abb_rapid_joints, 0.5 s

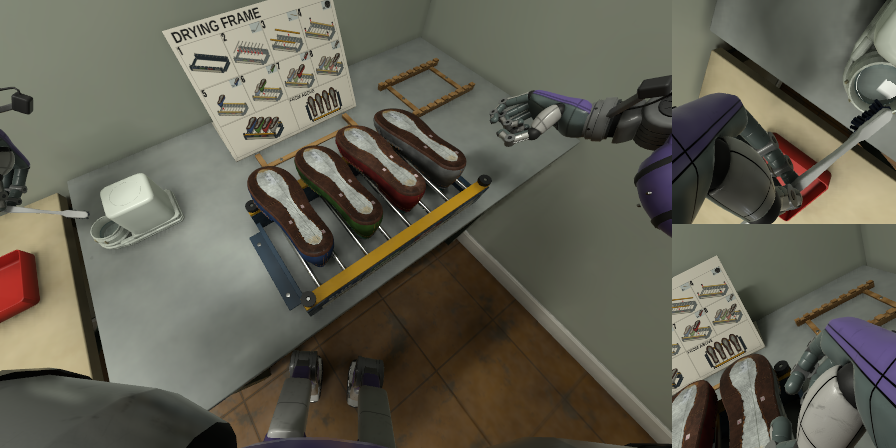R joints 52 53 -21 79 107 -62 7, 544 -262 192, -13 81 -57, 99 12 -5, 13, tips 17 27 107, 17 67 108, 6 44 74, -10 40 66. L joints 67 67 -39 54 45 -110 -1, 301 627 161, -89 -4 -46, -37 -52 77, 0, tips 16 -38 124, 21 -53 125, 3 -52 125, -12 -50 121. Torso joints 468. Base. Head 6 63. Camera 131 6 536, 45 5 -89, 10 -100 0
T_ROB_R: MoveAbsJ [52.2,52.5,-21.4,78.6,107.1,-61.6,7.0], vmax, fine, tool0;
T_ROB_R: g_MoveTo 12.8;
T_ROB_R: Set_thumb [17.1,27.4,106.6];
T_ROB_R: Set_index [17.4,66.6,107.9];
T_ROB_R: Set_middle [6.4,43.8,74.3];
T_ROB_R: Set_ring [-10.0,40.3,66.1];
T_ROB_L: MoveAbsJ [67.5,66.8,-38.7,54.5,44.8,-110.0,-1.0], vmax, fine, tool0;
T_ROB_L: g_MoveTo 0.0;
T_ROB_L: Set_thumb [15.9,-38.5,123.5];
T_ROB_L: Set_index [20.5,-53.5,125.3];
T_ROB_L: Set_middle [3.3,-51.8,124.7];
T_ROB_L: Set_ring [-11.9,-49.7,120.8];
Set_torso [468.0];
Set_base [0.0,0.0,0.0];
Set_head [5.7,63.0];

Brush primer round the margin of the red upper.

T_ROB_R: MoveAbsJ [52.3,52.5,-21.5,78.6,107.1,-61.6,7.0], vmax, fine, tool0;
T_ROB_R: Set_thumb [17.1,27.5,106.6];
T_ROB_R: Set_middle [6.4,43.8,74.4];
T_ROB_R: Set_ring [-10.0,40.3,66.2];
T_ROB_L: MoveAbsJ [65.1,64.9,-38.7,51.5,44.6,-105.9,-0.3], vmax, fine, tool0;
T_ROB_L: Set_thumb [17.3,-72.5,105.5];
T_ROB_L: Set_index [19.2,-29.6,112.5];
T_ROB_L: Set_middle [4.2,-44.9,121.3];
T_ROB_L: Set_ring [-11.0,-46.2,118.8];
Set_head [5.7,62.9];
